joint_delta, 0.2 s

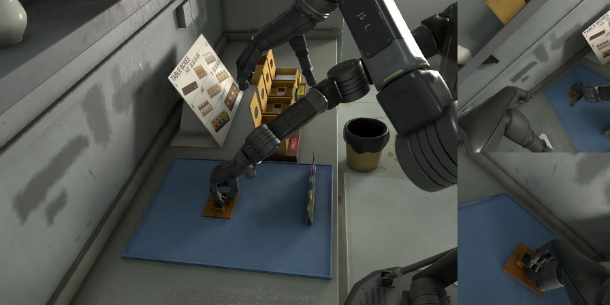R joints 68 -17 -86 31 33 -54 63, 617 125 26, 5 0 -100, 100 3 5, 0, tips 15 39 124, 24 54 125, 6 54 125, -10 40 63, -21 40 57. L joints 109 58 -62 104 84 -104 43, 433 292 473, 0 0 -100, -100 0 0, 96, tips 15 12 123, 21 -106 124, 4 -106 125, -13 -107 122, -28 -104 102. Torso joints 355. Base. Camera 332 990 793, 24 -80 -56, -97 -23 -9

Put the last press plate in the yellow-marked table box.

R503504502509500493501499t502512496i499496498m500494497r500500498l501500498 B500500500
